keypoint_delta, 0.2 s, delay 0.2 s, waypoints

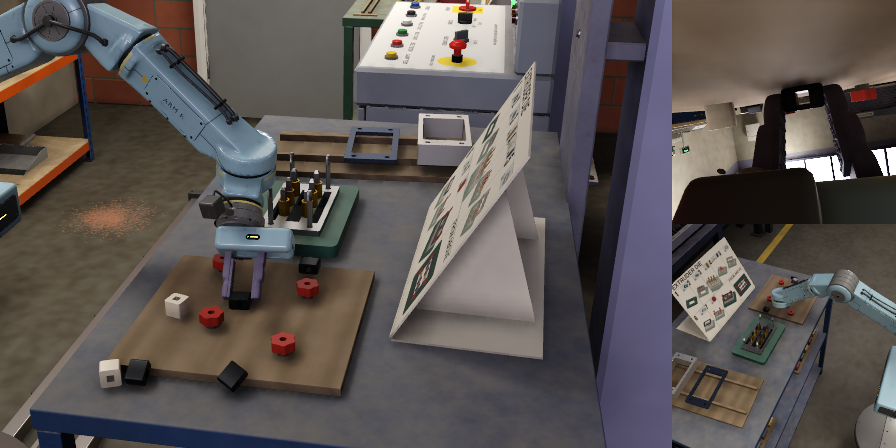R -139 586 1031, -6 68 -73, 100 0 -9, 27. Base. Camera 615, 0 43 90, 100 0 0

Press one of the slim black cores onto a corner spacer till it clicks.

R501496500526500497472500502 B500500500
